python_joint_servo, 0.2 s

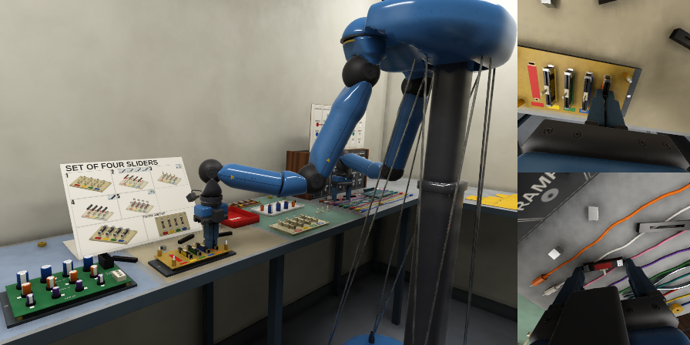R joints 17 8 94 0 -102 5, 465 -329 15, -1 0 -100, -37 -93 0, 77. L joints 59 18 84 0 -102 121, 320 612 36, 0 0 -100, 0 -100 0, 7. Torso joints 753. Base. Camera -473 1162 408, 72 -68 -15, -68 -73 2
right.servo_j([0.289, 0.132, 1.635, 0.002, -1.774, 0.096])
right.gripper.move(0.077)
left.servo_j([1.024, 0.307, 1.463, -0.005, -1.772, 2.118])
left.gripper.move(0.007)
torso.move(0.753)
base.move(0.000, 0.000, 0.000)

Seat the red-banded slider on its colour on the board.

right.servo_j([0.290, 0.131, 1.635, 0.002, -1.770, 0.094])
right.gripper.move(0.037)
left.servo_j([1.024, 0.308, 1.451, -0.004, -1.760, 2.118])
left.gripper.move(0.000)
